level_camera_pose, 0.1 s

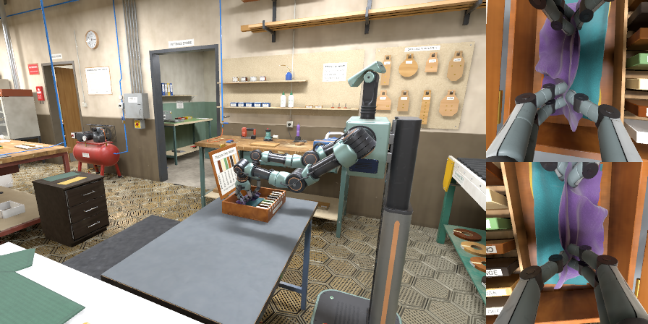R 58 582 1557, -10 99 -11, -90 -4 43, 0, tips 0 -4 147, 12 8 148, -12 7 147. L 3 583 1456, 4 93 37, 90 13 -43, 0, tips 0 6 143, 12 -7 145, -12 -6 145. Base. Camera 1458, 0 24 97, 100 0 0
R515645639490599489410496543000t500500500i500500500m500500500 L501646614504593537590513457000t500500500i500500500m500500500 B500500500

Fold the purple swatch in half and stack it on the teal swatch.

R516648639493599488410499543000t500514493i500489495m500489495 L503648613506593536590510457000t500493497i500507497m500506497
